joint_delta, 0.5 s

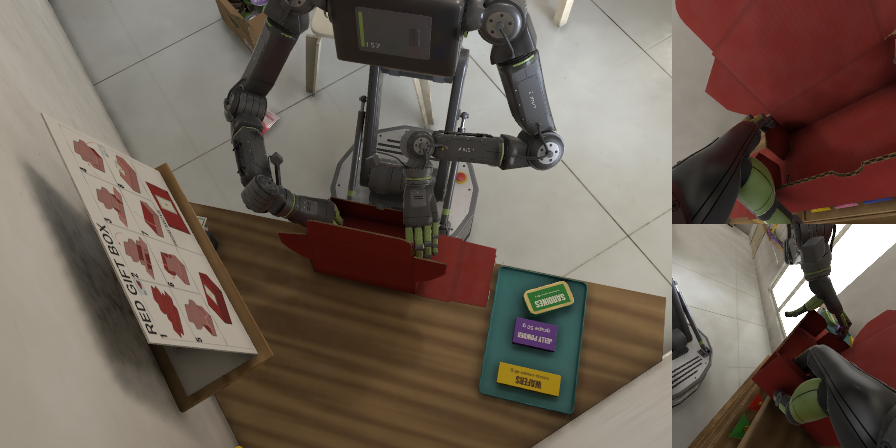R joints 37 25 -33 89 79 -90 -64, 444 -95 874, -1 9 -100, -19 98 9, 3, tips 17 42 122, 20 61 124, 4 58 124, -12 56 120, -27 59 109. L joints 29 30 -62 125 -14 -99 74, 439 118 884, 29 8 -95, -92 -24 -30, 96, tips 14 36 106, 21 -129 108, 4 -130 109, -13 -130 105, -30 -123 86. Torso joints 450. Base. Camera 1025 225 2315, -37 -19 -91, -25 96 -9

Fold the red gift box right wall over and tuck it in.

R493501513493521503486497t500516494i500486496m501493497r500500500l500497500 L500499502498507500499500t501500500m500505502l500499500 B500500500
